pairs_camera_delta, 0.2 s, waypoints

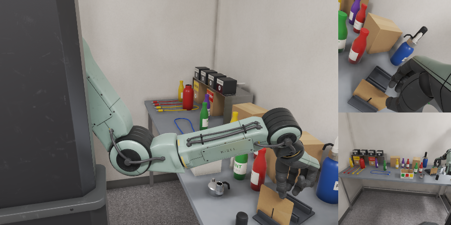R 338 221 707, -1 94 34, 84 -18 51, 22, tips 20 35 149, 31 76 150, 8 77 150, -14 48 79. Base. Camera 590, 0 -94 -33

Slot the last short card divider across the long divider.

position x=+0 y=+1 z=+0 rotation rx=-0.1 ry=+0.0 rz=-0.1 grip=-1 thumb thumb_x=+0 thumb_y=+0 thumb_z=+0 index index_x=+0 index_y=+0 index_z=+0 middle middle_x=+0 middle_y=+0 middle_z=+0 ring ring_x=+0 ring_y=+0 ring_z=+0 | base forward=+0 left=+0 turn_left=+0.0
